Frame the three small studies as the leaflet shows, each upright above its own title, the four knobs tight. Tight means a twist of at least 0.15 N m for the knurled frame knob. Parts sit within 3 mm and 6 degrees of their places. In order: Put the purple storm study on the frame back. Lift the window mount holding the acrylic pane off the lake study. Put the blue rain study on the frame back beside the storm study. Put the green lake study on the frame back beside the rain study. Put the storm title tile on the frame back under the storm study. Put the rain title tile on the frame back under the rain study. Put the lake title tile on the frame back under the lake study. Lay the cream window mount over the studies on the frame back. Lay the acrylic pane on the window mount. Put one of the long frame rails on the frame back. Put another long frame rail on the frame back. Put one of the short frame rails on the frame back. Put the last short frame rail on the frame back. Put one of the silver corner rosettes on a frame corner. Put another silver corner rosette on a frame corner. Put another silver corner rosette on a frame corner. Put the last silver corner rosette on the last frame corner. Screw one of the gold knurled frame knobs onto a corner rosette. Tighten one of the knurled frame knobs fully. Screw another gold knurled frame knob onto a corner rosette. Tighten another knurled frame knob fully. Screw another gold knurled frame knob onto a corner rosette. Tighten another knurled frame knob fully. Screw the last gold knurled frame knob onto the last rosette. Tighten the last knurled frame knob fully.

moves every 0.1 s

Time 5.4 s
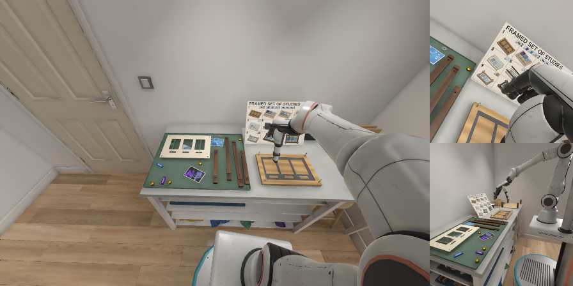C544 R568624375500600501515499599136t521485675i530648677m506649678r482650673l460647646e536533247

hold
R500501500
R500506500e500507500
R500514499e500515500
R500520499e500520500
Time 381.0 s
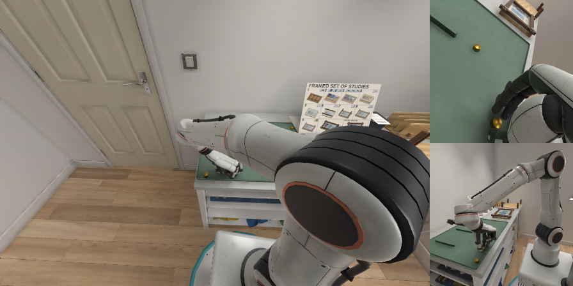C544 R511644352500600500600500496025t522543677i534589678m509590678r486557594l470556584e530534273

Rt500505500i500494500m500495500
Rt500505500i500494500m500495500
Rt500505500i500494500m500495500
Rt500505500i500494500m500495500
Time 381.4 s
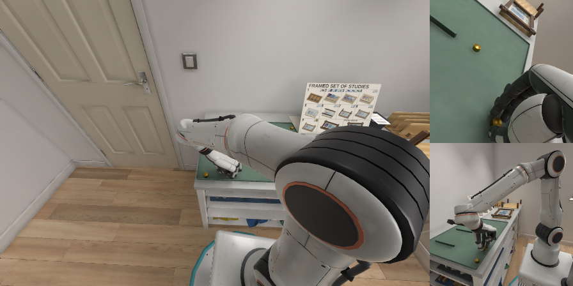C544 R511644352500600500600500496013t522548677i534582679m509585678r486557594l470556584e530534273

Rt500501500i500494500m501500500
Rt500505498i499498499m500498499
Rt500510497i499497498m500496498r500500496l500501497
Rt501510497l501501496
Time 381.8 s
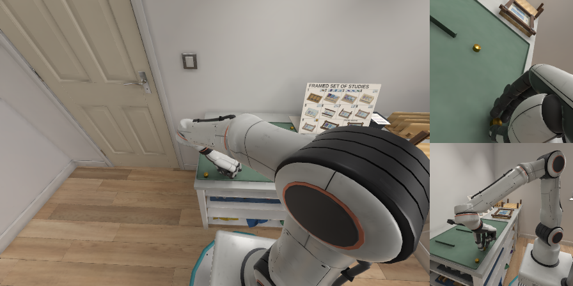C544 R511644352500600500600500496011t521549677i534580678m509584678r486557593l470556583e530534273

R501499500r500500496
R501497500t501506498r500500496l501501497
R501494500r500500496l500501497
R501487499t500504499r500501496l500500497
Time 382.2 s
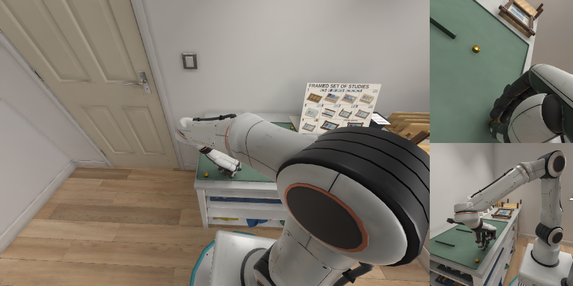C544 R511642352500600500600500496003t522555675i534578677m509581677r486557587l470557578e530534273

R501478500l500500498
R501467500t500502500i499499500r500502498
R501463500t500502500i499498500m500499500r499502498l500501499
R501469500t499499502i500498501m500498501r500499509l501498508
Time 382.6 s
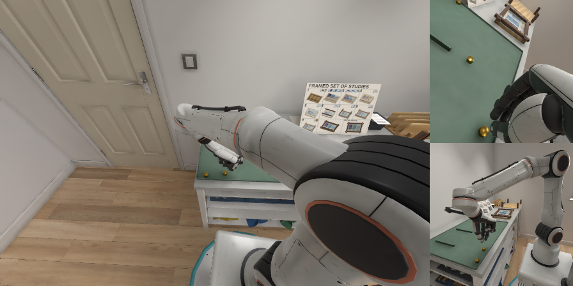C544 R511629352499600500600501496000t522557675i533576677m509580677r486559584l469558576e533533269

R500479500t499499502i501498501m500498501
R500490500t499501501i501497500m500497501
Rt500504500m500496500l500500502
Rm500495500
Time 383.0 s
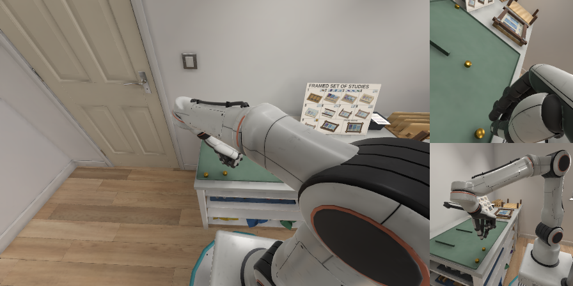C544 R511625352500600500600500496000t521558677i534574678m509576678r486557594l470555585e534533267

Rt500504499i499498500m500499499r500500499l500500499
Rt501507498i499496499m500498499r500500497l501500497
R501507499t500503498i499499499m500502499
R501518499t500491500i502513502m500510501r499500500l500501500
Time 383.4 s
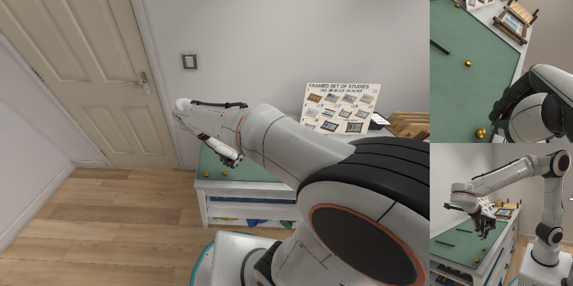C544 R511626352500600500600500496000t521560676i534573678m509575677r486557591l470555582e534533268

R501517499t500480500i501515501m500515500r500500502l500500502
R501507499t500479501i500518501m500517501r500500503
Ri499511499
Ri499507499
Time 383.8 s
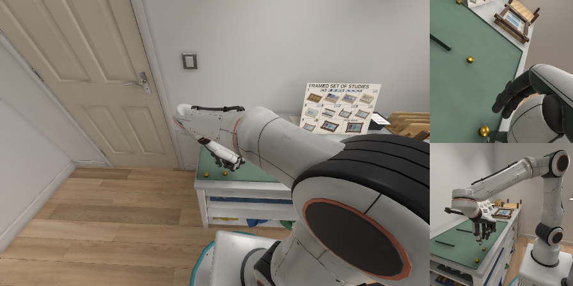C544 R511631352500600500600500496034t521538677i534593678m509594678r486557594l470555584e533533269

Rt500499500
hold
hold
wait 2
R500505500
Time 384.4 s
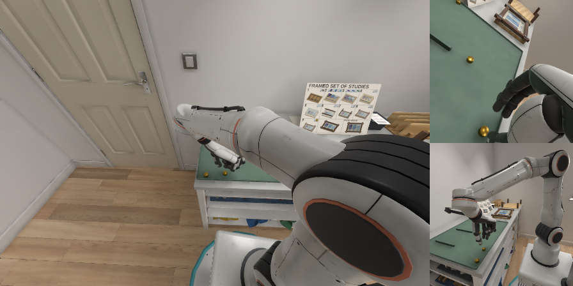C544 R511631352500600500600500496036t521538676i533595678m509595678r486557594l470555584e533533269

R500511500
R499519500
R498524499
R499522499500499500500
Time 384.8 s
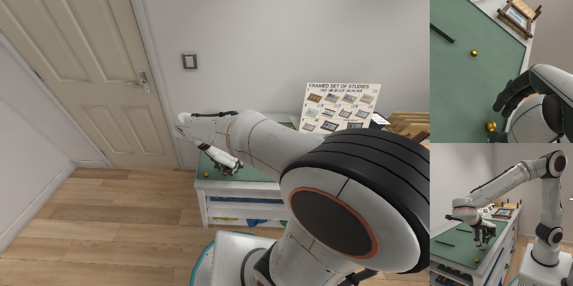C544 R510640352500600500600500496036t521538677i533595678m509595678r486557594l470555584e531533272

R500517500
R501511500
R501506499
hold
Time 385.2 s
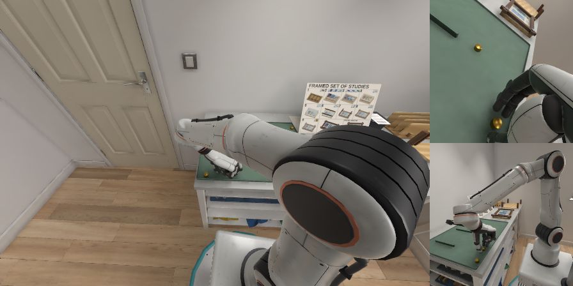C544 R510644352500600500600500496036t521538676i533595678m509595678r486557594l470555584e529534274

hold
hold
Rt500505500i500495500m500495500
hold
Rt500505500i500495500m500494500
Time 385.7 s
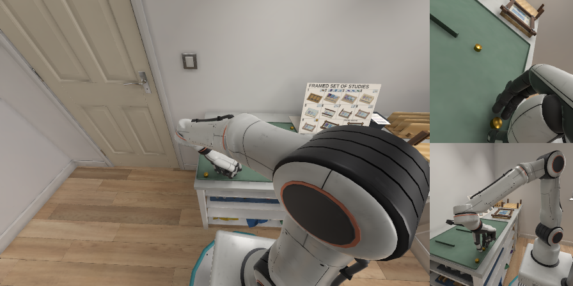C544 R510644352500600500600500496027t521542677i533591678m509590678r486557594l470555584e530534274

Rt500504500i500495500m500494500
Rt500504500i500495500m500494500
Rt500504500i500495500m500494500
Rt500504500i500495500m500494500
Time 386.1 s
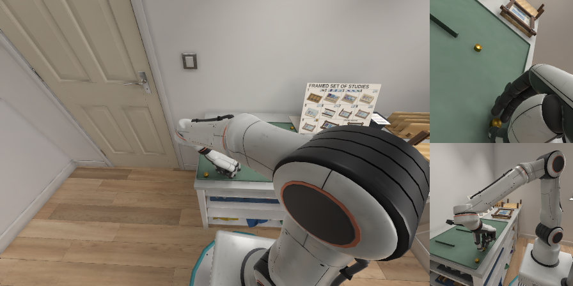C544 R510644352500600500600500496016t522547677i533585678m509583678r486557594l470555584e530534274

Rt500504500i500495500m500494500
Rt500499500i500495500m500500499
Ri500495500
Ri500494500
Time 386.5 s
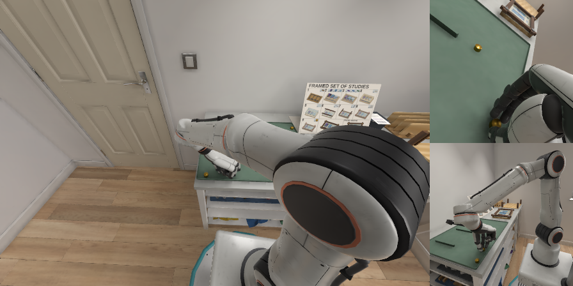C544 R510644352500600500600500496013t522546677i534579679m509583678r486557594l470555584e530534274

Rt500505499i500499499m500497499
Rt501509498i499499499m500495499r500501497l500501498
Rt501509498r500500496l501500496
R501499500i499498499r500500496l501501496
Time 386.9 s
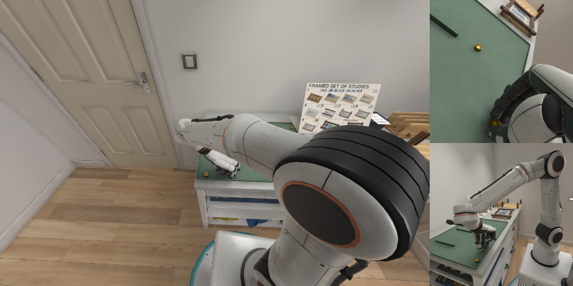C544 R510644352500600500600500496010t522548676i533579678m509581678r486557591l470556581e530534274

R501497500r500500496l501501496
R501491500t500506499r500500496l500501497
R501482500r500501496l500501497
R501472500i500499500r499501497l500501497
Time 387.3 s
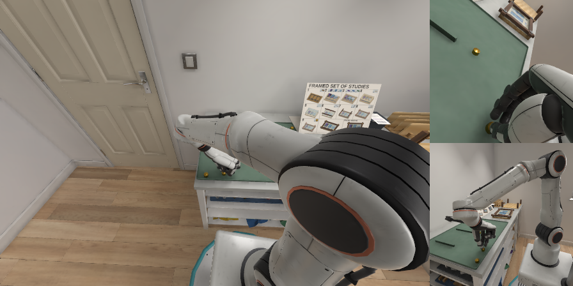C544 R510638352500600500600500496001t522554675i533577677m509578677r486558586l470557577e531534272

R501464499t500503500i500498500m500498500r499501497l500501497
R500465499t499498501i501501501m500500501r500499509l500498508
R500474500t499501501i501498501m500497501
R501485500t499502501i501497501m500496501
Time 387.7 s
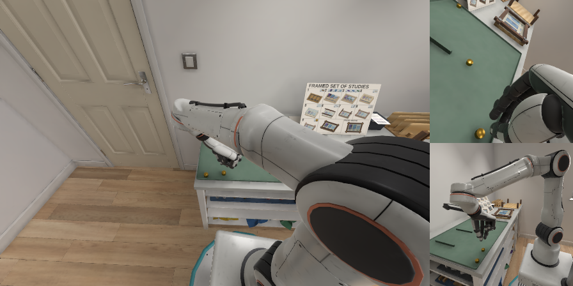C544 R510626352500600500600500496000t521555676i534576678m509576678r486557593l469555584e534533268

R501494500
Rt500504500
Rt501504499i499497499m500498499r500500499l501500499
R501499500t501509497i499496498m499496498r500500496l501501496
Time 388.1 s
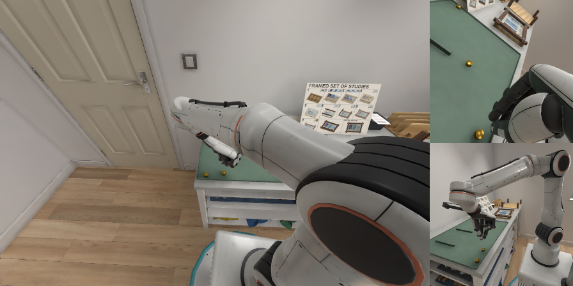C544 R510625352500600500600500496000t521558677i534573678m509573678r486557594l470556584e534533268

R502497500t501509497i499495498m499495498
R503496501500499500500t500502499i500499499m500498499r500500496l501501496
R510497506500497500500r500500496l500501497
R519499513500494500500m500499499
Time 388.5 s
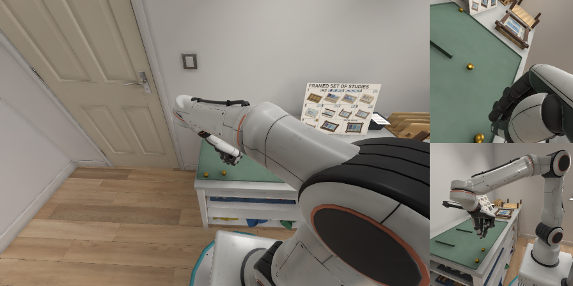C544 R512624354500600500600500500000t521558676i534572677m509573678r486557588l470557579e534533268

R531501522500490501500t500499500i500503501m500503500r500500499l500500499
R542503531500486500500t500489501i502513502m500513501r500500503l500499502
R549502536501483500500t500481501i501519501m500519501l500500504
R551501537501482500500t500482500i499518500m500518500r500500503
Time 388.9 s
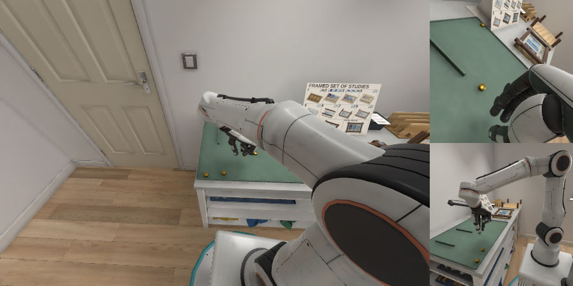C544 R530625368499600498598501522022t521545677i535588679m509588678r486557590l469557581e537532266

R551500537502482500500r500500503l500500502
R549501535502483499500l500499502
R541505529502487499500r499500502
R531509522502490499500
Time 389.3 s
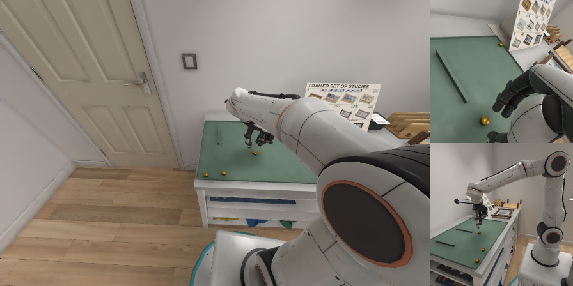C544 R549627382499600498590502543036t521538676i533595679m509595678r486557593l469556584e539532267

R518511512503494499500l501499501
R507509504
R502505500
R500502500501500499500
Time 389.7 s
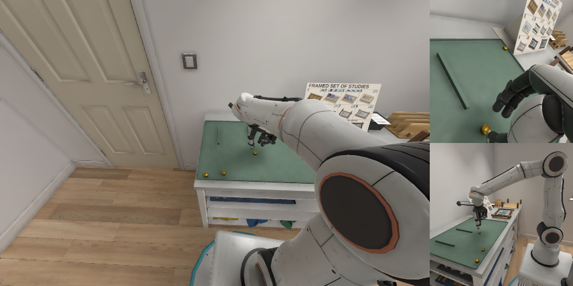C544 R552631384499600499589501546036t521538676i533595679m509595678r486556593l470555584e539533268

hold
hold
R501504499
R502511498
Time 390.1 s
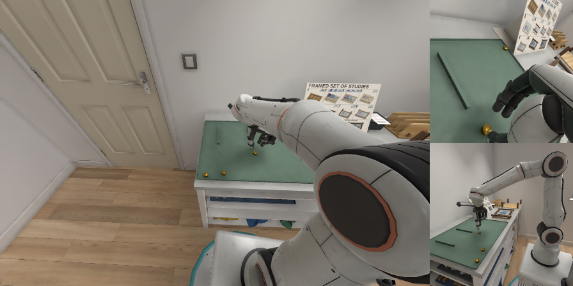C544 R552632384500600500589500546036t521538676i533595679m509595678r486556593l470555584e539533269

R502519498
R502524497
R501522498
R501518498
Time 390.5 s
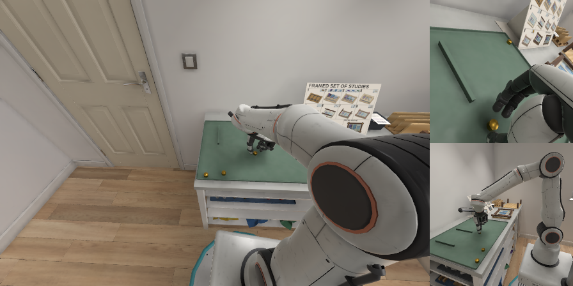C544 R553641383500600499589500546036t521538676i533595679m509595678r486556593l470555584e538533272

R500511499501500500500
R500507499
hold
hold
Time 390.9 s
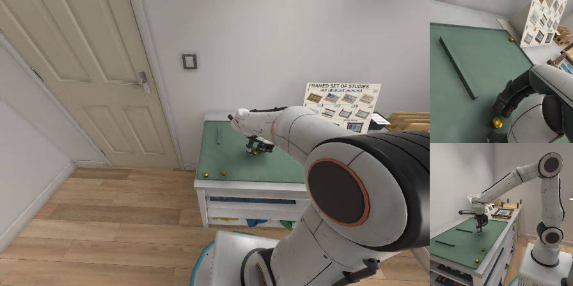C544 R553644383500600500589500546036t521538676i533595679m509595678r486556593l470555584e538533273

hold
Rt500504500i500493499m500495500
hold
Rt500504500i500494500m500495500
Rt500504500i500496500m500495500
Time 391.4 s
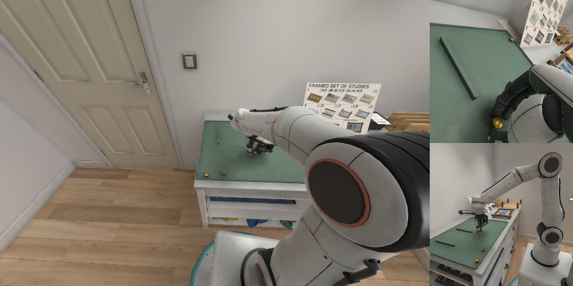C544 R553644383500600500589500546025t521542676i533588678m509590678r486556593l470555584e538533273

Ri500496500m500495500
Rt500503500i500495500m500495500
Rt500504500i500495500m500495500
Rt500504500i500495500m500495500
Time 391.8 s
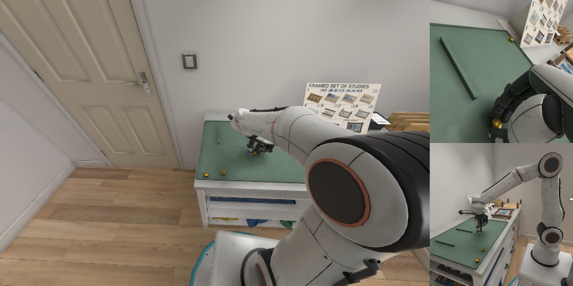C544 R553644383500600500589500546015t521546676i534582678m509583678r486556593l470555584e538533273

Rt500504500i500495500m500495500
Rt500499500i500497500m500500499
Rt500504499i500498499m500498499l500500499
Rt501510497i499497498m500496498r500501497l501501497
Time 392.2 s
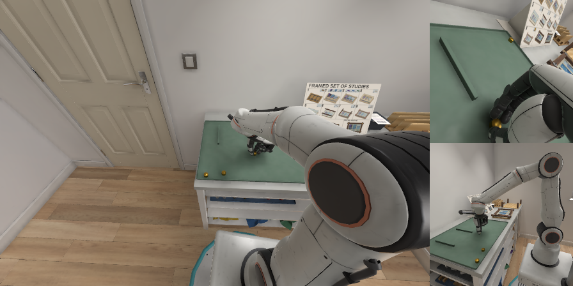C544 R553644383500600500589500546012t521547677i534579678m509582678r486556593l470555584e538533273

Rr500500496l501501496
Rt501508498r500500496l501501496
R501499499t500505499r500500496l501501496
R501497499r500501496l500501497
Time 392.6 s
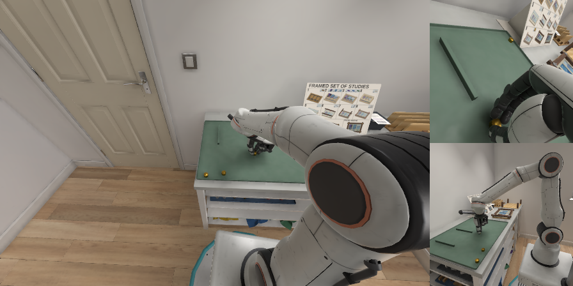C544 R553644383500600500589500546010t522549676i533579677m509581678r486557588l470557579e538533273

R501491500i500498500r500501496l500501497
R500482500
R500472499t500503499i500499500r500502498
R500463499t500503499i499498499m500498499r500502498l500500499
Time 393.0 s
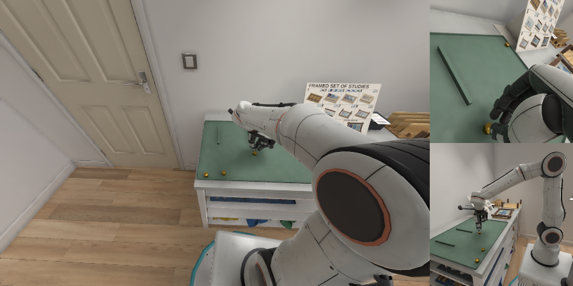C544 R553635383500600501589500546002t522554675i533577677m509578677r486558584l469558576e539533270

R501464500t500497502i500500501m500500502r500499509l501498508
R501473500t499499502i501498501m500498501
R501486500t500501502m500497501
R500494500t500505500i500497500m500496500
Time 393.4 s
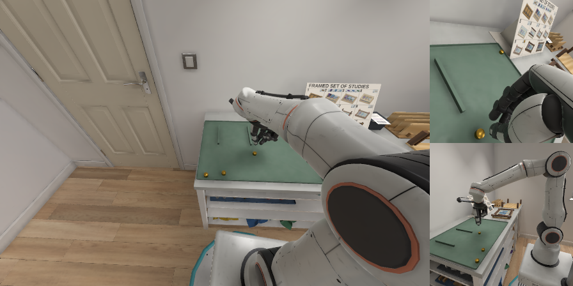C544 R553625384500600501589500546000t521553677i534575678m509575678r486557593l470556584e539532266

Rt500506500
Rt500502500
R501499499t500506498i499497499m500497499r500501499l500500499
Rt501511496i499494498m499495497r500500496l500500496
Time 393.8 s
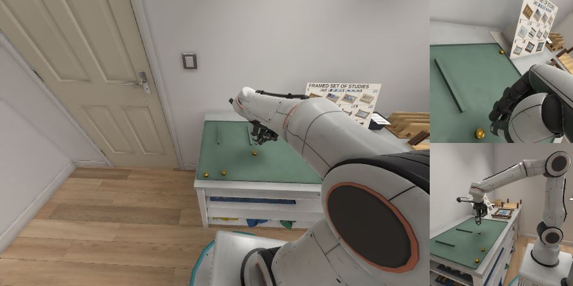C544 R553625383500600500589500546000t521558676i533573678m509573678r486557593l470556584e539532266

Rt501512496i499494498m499494497r500500497l501500497
R500502499t501505498i499499499m500500499
R500504499t500491500i502513502m501512501r500500502l501500502
R500507499t500479501i501518501m500522501r500500503l500500503
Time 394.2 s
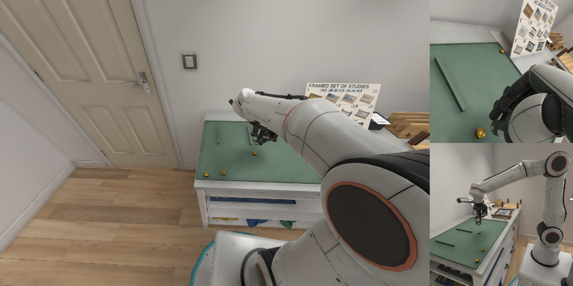C544 R553626383500600500589500546000t522559675i534575678m509575677r486557591l470556582e539532266

R499511499t500478501i500519500m500521501
R499515499i499513499r500500502
R499517499
R499517499
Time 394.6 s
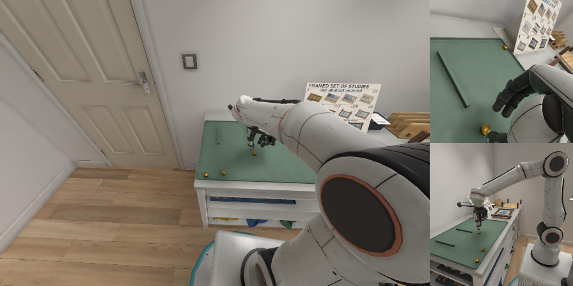C544 R552633383500600500589500546037t522537676i534596678m509596678r486557594l470556584e539532268

R499516498
R500515498
R500514499
R500513499
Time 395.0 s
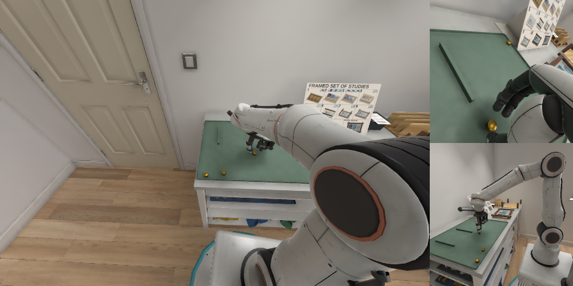C544 R552639383500600500589500546038t522537676i534596678m509596678r486557594l470556584e539533270

R500511499
R501510499
R501509500
R501507499
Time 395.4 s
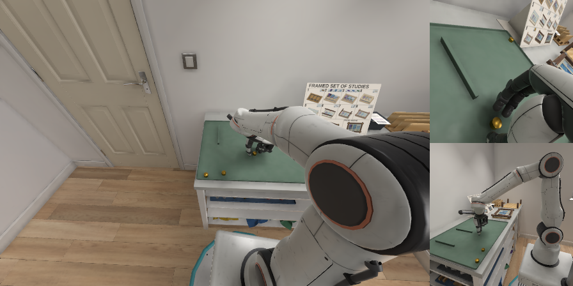C544 R552644383500600500589500546038t522537676i534596678m509596678r486557594l470556584e538533273

R500504499
hold
hold
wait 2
R501501500
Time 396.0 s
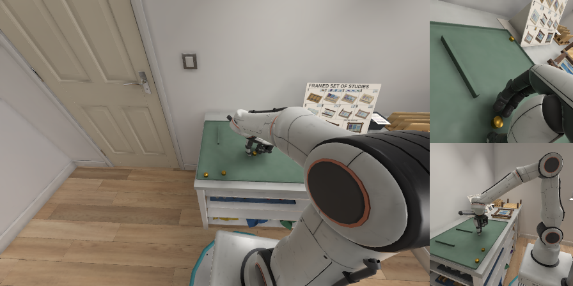C544 R552645383500600500589500546038t522537676i534596678m509596678r486557594l470556584e538533273

hold
R500501499
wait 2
R501500499
R502499499t500502501i500497500m500497500
Rt500504500i500495500m500495500
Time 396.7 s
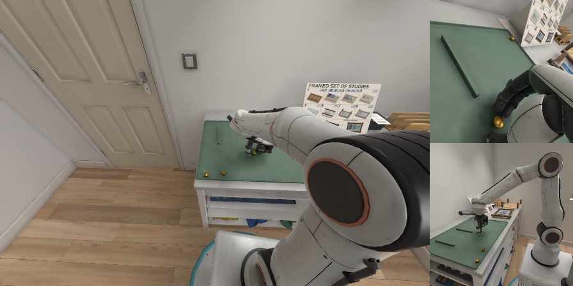C544 R552645383500600500589500546037t522537677i534596678m509596678r486557594l470556584e538533273

Rt500505500i500495500m500495500
R501499500t500506500i500495500m500495500
Ri500495500m500495500
Rt499504500i500495500m500495500
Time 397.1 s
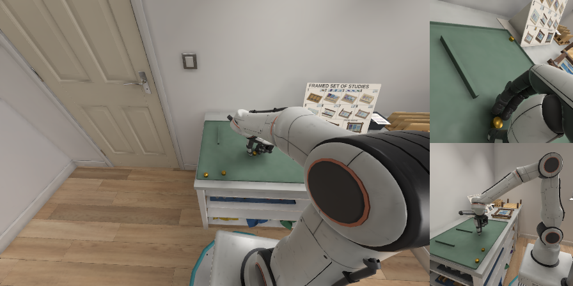C544 R552645383500600500589500546024t522543677i534589678m509589678r486557594l470556584e538533273

Rt499505500i500495500m500495500
Rt500505500i500495500m500495500
Rt500505500i500495500m500494500
Rt500500499i500495500m500499500
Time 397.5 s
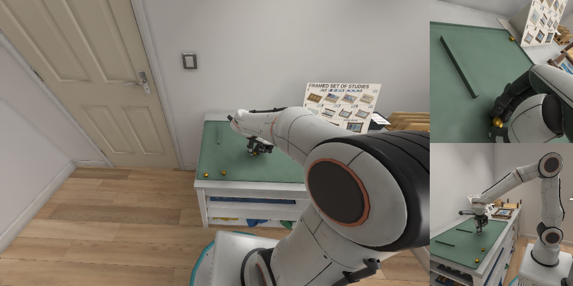C544 R552645383500600500589500546015t521547677i534583678m509584679r486557594l470556584e538533273

Ri500497500m500500499
Rt501507498i499498499m500496498r499501499
Rt501513497i499498498m500494497r500500496l500500496
Rm500494498r500500496l501500496
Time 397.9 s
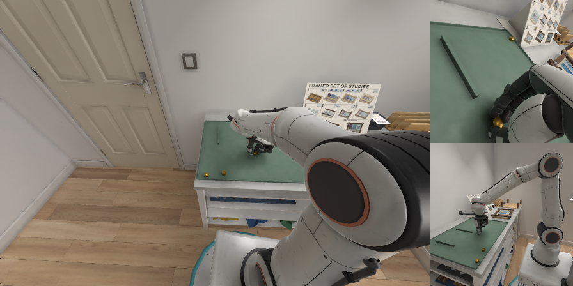C544 R552645383500600500589500546013t521548676i534581678m509583678r486557592l470556583e538533273

Ri499496499r500500496l501501496
R500497499t501510498r500500496l501501496
R500493499m499494498r500500496
R500485499r500501496l500501497
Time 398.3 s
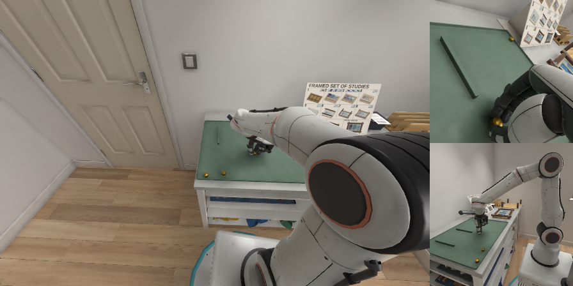C544 R552644383500600500589500546013t522548677i534582678m509583678r486557587l470557578e538533272

R501476500r500501496l500501497
R501465500
R501461499t500510497i499495498r499501496l500501497
R500468499
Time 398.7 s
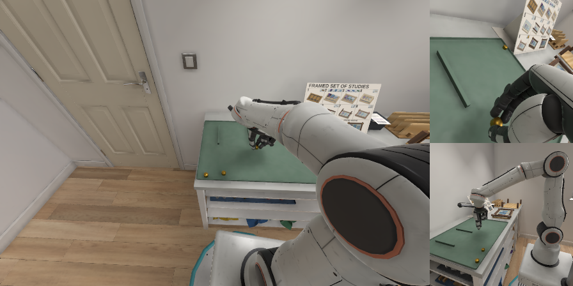C544 R552633383500600501589500546012t522549677i534582678m509583679r486558583l470558575e539532267

R500478500t500511497m500493497r499502498l500501498
R501489500t501513496i499495498r500502499
R501496500t501511497r500502499
Rt500509498i499496499m500494498r500502499
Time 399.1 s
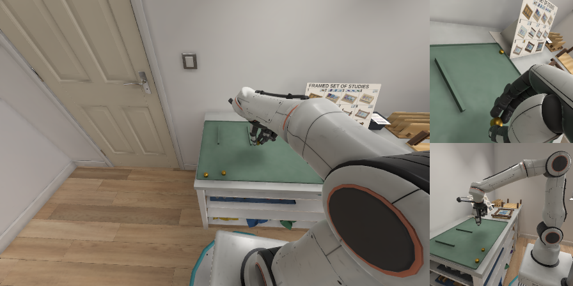C544 R552625383500600500589500546012t521549677i534581678m509583678r486560580l469559573e539532265

hold
hold
hold
hold
R500500498
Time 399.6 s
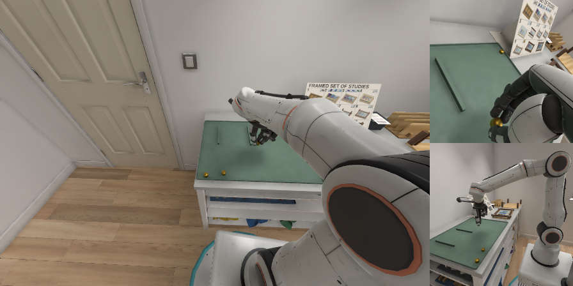C544 R552625383500600500589500546013t521548677i534581678m509583679r486561580l469559572e539532265

hold
hold
hold
B501496500
